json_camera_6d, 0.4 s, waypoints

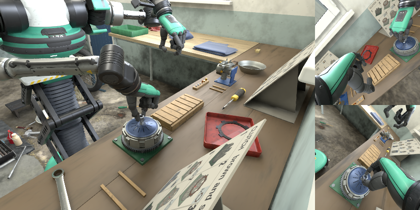R -50 31 557, 0 84 54, 53 -45 71, 5, tips 17 33 124, 17 61 125, 6 45 62, -10 43 56, -22 42 50. L 48 -187 680, 0 85 53, -62 -42 66, 26, tips 16 -18 106, 16 -75 107, 6 -43 74, -10 -41 66, -22 -39 59. Base. Camera 436, 0 -84 -54
{"right": {"position": [-0.050, 0.031, 0.557], "rotation": [-0.846, -0.286, 0.450, 0.533, -0.455, 0.713], "gripper": 0.005, "thumb": [0.017, 0.033, 0.124], "index": [0.017, 0.061, 0.125], "middle": [0.006, 0.045, 0.062], "ring": [-0.010, 0.043, 0.056], "little": [-0.022, 0.042, 0.050]}, "left": {"position": [0.048, -0.187, 0.680], "rotation": [-0.784, 0.331, -0.526, -0.621, -0.419, 0.662], "gripper": 0.026, "thumb": [0.016, -0.018, 0.106], "index": [0.016, -0.075, 0.107], "middle": [0.006, -0.043, 0.074], "ring": [-0.010, -0.041, 0.066], "little": [-0.022, -0.039, 0.059]}, "base": [0.000, 0.000, 0.000]}

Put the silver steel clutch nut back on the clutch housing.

{"right": {"position": [-0.048, 0.037, 0.559], "rotation": [-0.845, -0.289, 0.449, 0.534, -0.457, 0.711], "gripper": 0.000, "thumb": [0.020, 0.055, 0.116], "index": [0.019, 0.040, 0.117], "middle": [0.006, 0.045, 0.062], "ring": [-0.010, 0.043, 0.055], "little": [-0.022, 0.042, 0.050]}, "left": {"position": [0.048, -0.187, 0.680], "rotation": [-0.785, 0.332, -0.524, -0.620, -0.419, 0.663], "gripper": 0.026, "thumb": [0.016, -0.018, 0.106], "index": [0.016, -0.074, 0.107], "middle": [0.006, -0.044, 0.073], "ring": [-0.010, -0.041, 0.066], "little": [-0.021, -0.039, 0.058]}, "base": [0.000, 0.000, 0.000]}
